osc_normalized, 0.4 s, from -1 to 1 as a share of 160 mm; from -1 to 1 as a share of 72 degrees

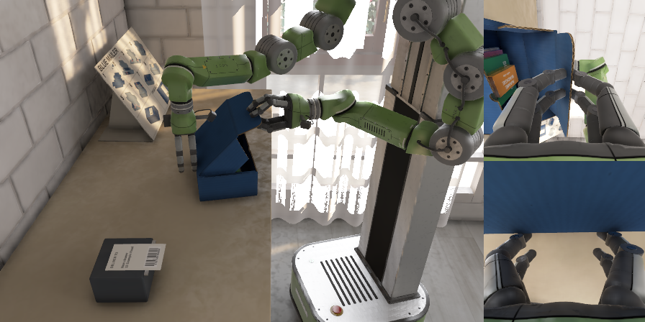R 617 -11 74, 1 0 -100, 7 100 0, 100, tips 18 -58 147, 18 58 147, -18 58 147, -18 -58 146. L 430 39 206, 100 -6 -1, 1 0 100, 0, tips 18 10 147, 18 -3 144, -18 -4 144, -18 9 148. Base. Camera 697 1065 754, -18 -82 -55, -97 23 -2

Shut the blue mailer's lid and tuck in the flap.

[0.004, 0.000, -0.003, 0.000, 0.000, 0.000, -0.58, 0.000, 0.000, 0.000, 0.000, 0.000, 0.000, 0.000, 0.000, 0.000, 0.000, 0.000, 0.000, 0.065, -0.003, -0.173, 0.001, -0.018, 0.003, 1.00, 0.000, -0.006, 0.000, 0.000, 0.016, -0.011, 0.000, 0.020, -0.009, 0.000, 0.008, 0.000, 0.000, 0.000, 0.000]
